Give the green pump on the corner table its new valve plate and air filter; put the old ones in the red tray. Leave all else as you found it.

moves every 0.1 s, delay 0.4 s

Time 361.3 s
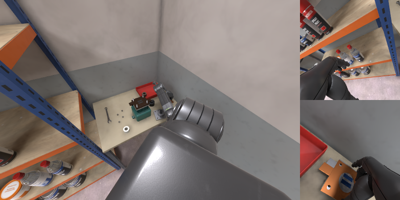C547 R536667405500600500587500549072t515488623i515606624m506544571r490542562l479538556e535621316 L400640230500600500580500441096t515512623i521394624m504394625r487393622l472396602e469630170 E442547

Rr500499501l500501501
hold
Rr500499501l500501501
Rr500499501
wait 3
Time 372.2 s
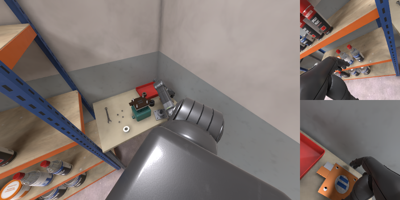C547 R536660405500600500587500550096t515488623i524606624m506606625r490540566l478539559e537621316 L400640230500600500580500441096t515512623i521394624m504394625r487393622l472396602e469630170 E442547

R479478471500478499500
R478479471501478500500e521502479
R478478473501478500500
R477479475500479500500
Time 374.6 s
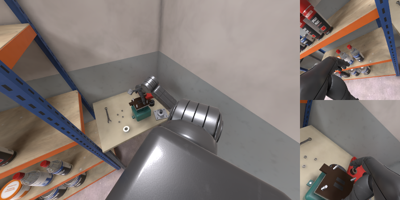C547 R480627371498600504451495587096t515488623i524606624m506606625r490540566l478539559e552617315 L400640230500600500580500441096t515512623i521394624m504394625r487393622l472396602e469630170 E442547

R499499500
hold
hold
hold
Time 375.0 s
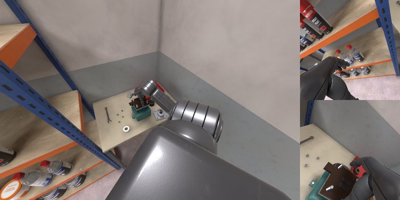C547 R480630371498600505452495587096t515488623i524606624m506606625r490540566l478539559e553618312 L400640230500600500580500441096t515512623i521394624m504394625r487393622l472396602e469630170 E442547

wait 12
R498506500
R498513501
R499517500500499500500
R499515500
hold
R499503500
hold
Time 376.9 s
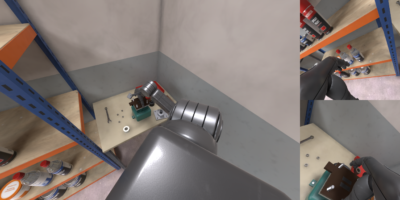C547 R479634372498600505451495587096t515488623i524606624m506606625r490540566l478539559e553619311 L400640230500600500580500441096t515512623i521394624m504394625r487393622l472396602e469630170 E442547

hold
hold
hold
hold
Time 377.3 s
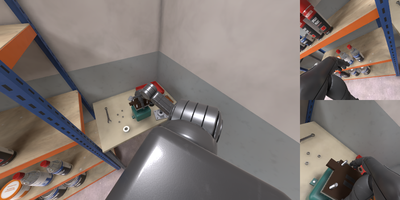C547 R480636372497600505451495587096t515488623i524606624m506606625r490540566l478539559e554619309 L400640230500600500580500441096t515512623i521394624m504394625r487393622l472396602e469630170 E442547

Rt500509501i500491501m500495500
hold
Rt500503501i500492501m500495500
R498499500i500499500m500495500
Rm500495500
Rm500495500
Rt500503501i500497501m500499500
Rt500516503i500491501m500494500r500500499l501500499
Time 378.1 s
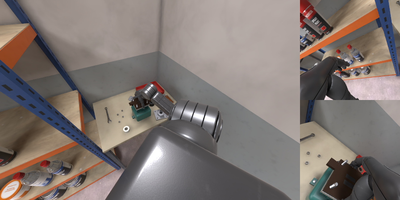C547 R480636372497600505451495587094t515491624i524599625m506601625r490540566l478539559e554619309 L400640230500600500580500441096t515512623i521394624m504394625r487393622l472396602e469630170 E442547

Rt501529504i499485502m500488500r500500497l501500497
Rt501538503i499482502m500483500
Rt501536502r500500497
Ri499481501m500483499r500500497l501501498
Rl501501498
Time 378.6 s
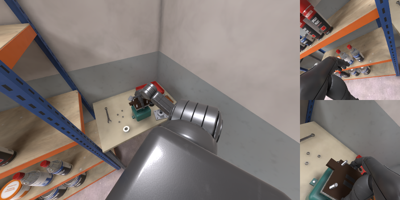C547 R480636372497600504451495587091t515492624i524598625m506598625r490540564l479539557e554619309 L400640230500600500580500441096t515512623i521394624m504394625r487393622l472396602e469630170 E442547

Rr500500497l500501498
hold
Rr500501497l500500498
hold
Rr500501498l500501498
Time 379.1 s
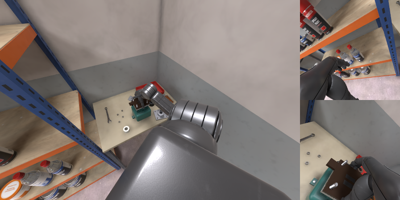C547 R479636372497600505451495587089t515493624i524597625m506597625r490540560l479540554e554619309 L400640231500600500580500441096t515512623i521394624m504394625r487393622l472396602e469630171 E442547

R499498500
R499495500
R499491500t502535502r500501499l500501499
R499489500
R499491499
Rr499501499
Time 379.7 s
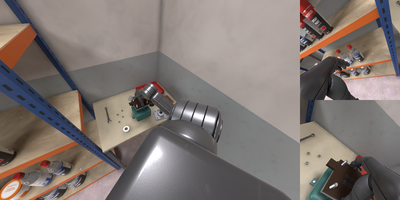C547 R480636372498600504451495587089t515493624i524597625m506597625r490541557l478541552e554619309 L400640230500600500580500441096t515512623i521394624m504394625r487393622l472396602e469630170 E442547

R499496499
hold
hold
R498494500
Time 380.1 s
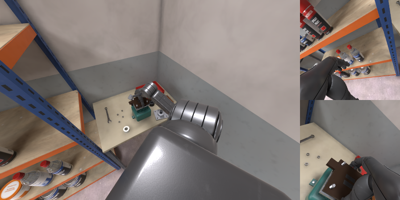C547 R480633371497600505451495587089t515493624i524597625m506597625r490542556l478542551e554618310 L400640230500600500580500441096t515512623i521394624m504394625r487393622l472396602e469630170 E442547

R498490500
R498486499
R499486499
R499486499
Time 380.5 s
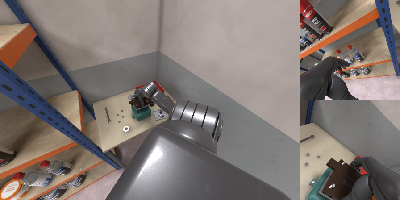C547 R480632371497600504451495587089t515493624i524597625m506597625r490542556l478542551e553618311 L400640230500600500580500441096t515512623i521394624m504394625r487393622l472396602e469630170 E442547

R499487500
R499491500
hold
R499498499
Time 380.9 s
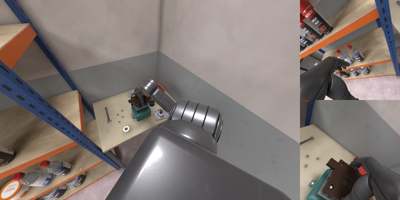C547 R480628371497600505451495587089t515493624i524597625m506597625r490542556l478542551e553617313 L400640230500600500580500441096t515512623i521394624m504394625r487393622l472396602e469630170 E442547

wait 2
R497488505
R496478514500501500500
R498477531
R503486545500503500500
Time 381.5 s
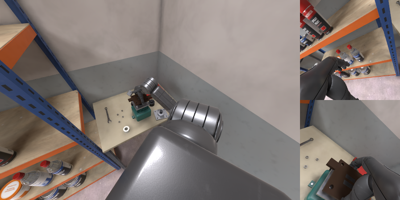C547 R480626371497600505451495587089t515493624i524597625m506597625r490542556l478542551e552617314 L400640230500600500580500441096t515512623i521394624m504394625r487393622l472396602e469630170 E442547

R507500554500505500500
R510510557500507500500
R512519556501508500500
R513521555501508500500
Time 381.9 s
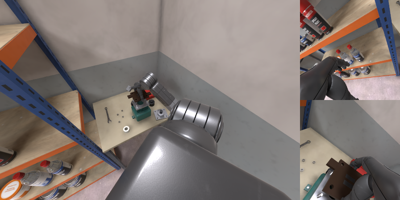C547 R479620379497600504452495587089t515493624i524597625m506597625r490542556l478542551e549613323 L400640230500600500580500441096t515512623i521394624m504394625r487393622l472396602e469630170 E442547

R515524553501508499500
R517526553501508499500
R520528551501508499500t500534502r500501500
R522530549501508500500
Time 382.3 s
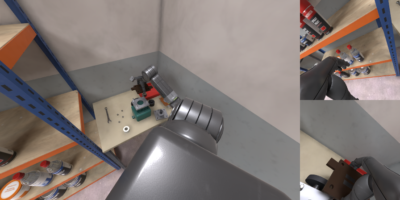C547 R483624401498600504460495591089t515493625i524597625m506597625r490542556l478542551e545610328 L400640230500600500580500441096t515512623i521394624m504394625r487393622l472396602e469630170 E442547

R525531545501510500500
R527534541501510499500
R526537536501509499500
R522538529501507499500
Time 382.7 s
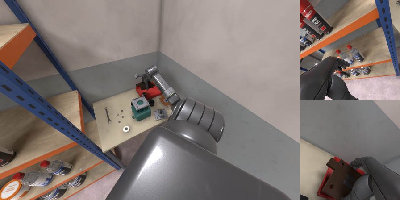C547 R491635421499600504470496595089t515493624i524597625m506597625r490543556l478542551e541607334 L400640230500600500580500441096t515512623i521394624m504394625r487393622l472396602e469630170 E442547

R513534517
R505526507
R500514500
hold
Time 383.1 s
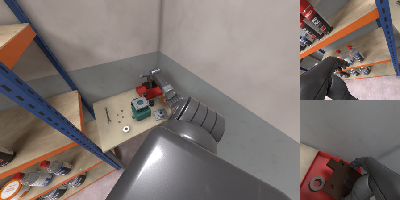C547 R501649437500600504481496598089t515493624i524597625m506597625r490543556l478542551e534603339 L400640230500600500580500441096t515512623i521394624m504394625r487393622l472396602e469630170 E442547

hold
hold
hold
R499509500
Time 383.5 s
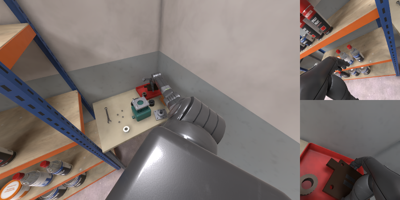C547 R503658440500600505484495599089t515493624i524597625m506597625r490543556l478542551e532602340 L400640230500600500580500441096t515512623i521394624m504394625r487393622l472396602e469630169 E442547

R499520500
R499527500
R499522500t502533502m499482500
R500515500
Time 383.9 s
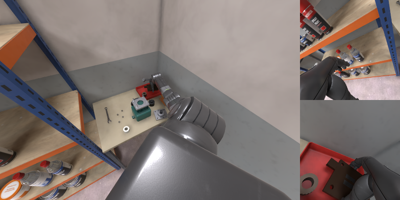C547 R503659440500600505484495599089t515493624i524597625m506597625r490543556l478542551e531602340 L400640230500600500580500441096t515512623i521394624m504394625r487393622l472396602e469630170 E442547

R499509499
hold
R499500499t500525503i499486502m500487500
R500498499t500508502i500495501m500496500
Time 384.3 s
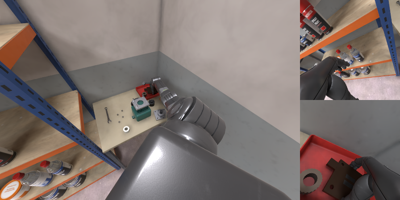C547 R503670440500600505484495599089t516493625i523597625m506597626r490543556l478542551e527601341 L400640230500600500580500441096t515512623i521394624m504394625r487393622l472396602e469630170 E442547

Rt500499500i500501500m500501500
Rt500499500i500501500m500501500
Rt500499500i500502500m500502500
Ri500503500m500503500
